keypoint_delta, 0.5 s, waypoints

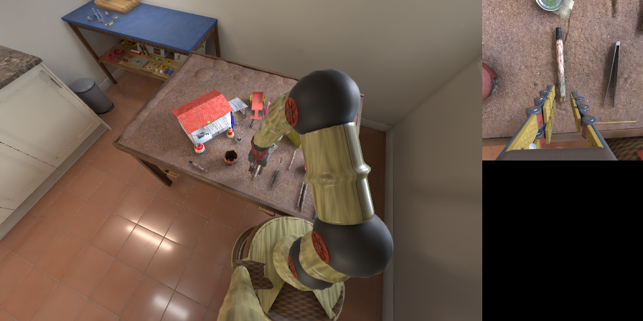R 84 862 392, 0 100 -1, 91 -1 -41, 26. Base. Head 4 62. Camera 933, 0 88 47, 100 0 0

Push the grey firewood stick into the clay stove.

R499544502499499502499500502 B500500500 E500499
